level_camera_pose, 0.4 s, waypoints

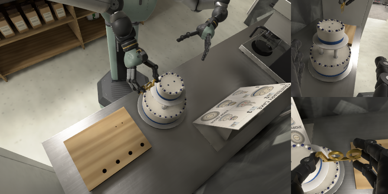R 65 608 384, 45 64 -62, -82 2 -58, 73, tips 0 -45 145, 23 32 146, 0 45 147, -23 31 146. L 293 649 637, -61 29 -74, -77 0 64, 126, tips 0 76 145, 23 -74 147, 0 -74 147, -23 -74 147. Camera 932, 9 88 47, 100 -10 0
R516652346545564438418502442073t500500500i500500500m500500500r500500500 L573662409439529426423500564126t500500500i500500500m500500500r500500500

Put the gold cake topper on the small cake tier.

R537651358545564438418502442057t500506500m500489500
